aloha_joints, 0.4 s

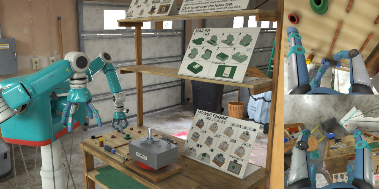R joints 73 75 -39 111 107 -113 -33, 388 -326 443, 0 1 -100, 0 100 1, 126, tips 0 -73 123, 72 0 123, 0 72 123, -72 0 123. L joints 1 111 -51 133 70 -40 -106, 187 483 127, 0 0 -100, 86 51 0, 16, tips 0 15 111, 94 0 110, 0 -15 111, -95 0 110. Torso joints 638. Base. Camera 906 -1187 751, -31 93 -21, 95 32 -2
[0.014, 1.943, -0.888, 2.323, 1.215, -0.696, -1.857, 0.13, 0.000, 0.015, 0.111, 0.094, 0.000, 0.110, 0.000, -0.015, 0.111, -0.095, 0.000, 0.110, 1.277, 1.309, -0.680, 1.939, 1.861, -1.970, -0.578, 1.00, 0.000, -0.073, 0.123, 0.072, 0.000, 0.123, 0.000, 0.072, 0.123, -0.072, 0.000, 0.123, 0.638, 0.000, 0.000, 0.000]

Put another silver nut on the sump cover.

[-0.170, 2.050, -1.051, 2.306, 0.919, -0.379, -2.356, 0.13, 0.000, 0.015, 0.111, 0.097, 0.000, 0.108, 0.000, -0.016, 0.111, -0.096, 0.000, 0.109, 1.277, 1.309, -0.680, 1.940, 1.861, -1.970, -0.576, 1.00, 0.000, -0.073, 0.123, 0.072, 0.000, 0.123, 0.000, 0.072, 0.123, -0.072, 0.000, 0.123, 0.638, 0.000, 0.000, 0.000]
